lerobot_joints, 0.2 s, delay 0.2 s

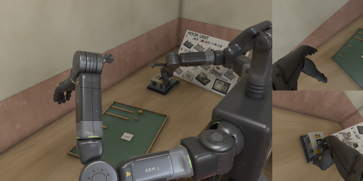R joints 81 51 -82 98 47 -90 91, 547 -324 65, -1 1 -100, 71 -71 -1, 8, tips 18 31 106, 18 64 107, 6 45 63, -10 42 57, -22 41 51. L joints 88 57 -41 101 71 -106 33, 480 333 326, 0 0 -100, -100 0 0, 96, tips 15 12 123, 21 -106 124, 4 -106 125, -13 -107 122, -28 -104 102. Torso joints 288. Base. Camera -126 750 845, 53 -65 -55, -78 -63 -1
{"right_j1.pos": 81.1, "right_j2.pos": 51.3, "right_j3.pos": -82.3, "right_j4.pos": 97.9, "right_j5.pos": 46.6, "right_j6.pos": -90.5, "right_j7.pos": 91.1, "right_grip.pos": 8, "right_thumb_x.pos": 17.5, "right_thumb_y.pos": 31.4, "right_thumb_z.pos": 106.2, "right_index_x.pos": 17.7, "right_index_y.pos": 63.7, "right_index_z.pos": 107.0, "right_middle_x.pos": 6.4, "right_middle_y.pos": 44.8, "right_middle_z.pos": 63.2, "right_ring_x.pos": -10.3, "right_ring_y.pos": 42.3, "right_ring_z.pos": 56.6, "right_little_x.pos": -21.6, "right_little_y.pos": 41.2, "right_little_z.pos": 51.1, "left_j1.pos": 88.0, "left_j2.pos": 56.8, "left_j3.pos": -41.0, "left_j4.pos": 101.4, "left_j5.pos": 70.8, "left_j6.pos": -105.5, "left_j7.pos": 32.6, "left_grip.pos": 100, "left_thumb_x.pos": 15.1, "left_thumb_y.pos": 12.0, "left_thumb_z.pos": 123.1, "left_index_x.pos": 21.1, "left_index_y.pos": -105.7, "left_index_z.pos": 124.2, "left_middle_x.pos": 4.0, "left_middle_y.pos": -106.2, "left_middle_z.pos": 125.3, "left_ring_x.pos": -12.5, "left_ring_y.pos": -106.9, "left_ring_z.pos": 121.5, "left_little_x.pos": -28.1, "left_little_y.pos": -104.4, "left_little_z.pos": 102.2, "t1.pos": 287.8, "forward.pos": 0.0, "left.pos": 0.0, "turn_left.pos": 0.0}

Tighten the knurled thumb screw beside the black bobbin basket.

{"right_j1.pos": 84.8, "right_j2.pos": 36.6, "right_j3.pos": -85.5, "right_j4.pos": 78.4, "right_j5.pos": 55.5, "right_j6.pos": -113.3, "right_j7.pos": 127.1, "right_grip.pos": 0, "right_thumb_x.pos": 18.6, "right_thumb_y.pos": 39.3, "right_thumb_z.pos": 102.4, "right_index_x.pos": 18.6, "right_index_y.pos": 57.6, "right_index_z.pos": 105.0, "right_middle_x.pos": 6.4, "right_middle_y.pos": 44.8, "right_middle_z.pos": 63.1, "right_ring_x.pos": -10.1, "right_ring_y.pos": 42.2, "right_ring_z.pos": 56.6, "right_little_x.pos": -21.0, "right_little_y.pos": 40.7, "right_little_z.pos": 51.6, "left_j1.pos": 88.0, "left_j2.pos": 56.8, "left_j3.pos": -41.0, "left_j4.pos": 101.5, "left_j5.pos": 70.9, "left_j6.pos": -105.6, "left_j7.pos": 32.6, "left_grip.pos": 100, "left_thumb_x.pos": 15.1, "left_thumb_y.pos": 12.0, "left_thumb_z.pos": 123.1, "left_index_x.pos": 21.1, "left_index_y.pos": -105.7, "left_index_z.pos": 124.2, "left_middle_x.pos": 4.0, "left_middle_y.pos": -106.2, "left_middle_z.pos": 125.3, "left_ring_x.pos": -12.5, "left_ring_y.pos": -106.9, "left_ring_z.pos": 121.5, "left_little_x.pos": -28.1, "left_little_y.pos": -104.4, "left_little_z.pos": 102.2, "t1.pos": 287.5, "forward.pos": 0.0, "left.pos": -0.1, "turn_left.pos": 0.0}
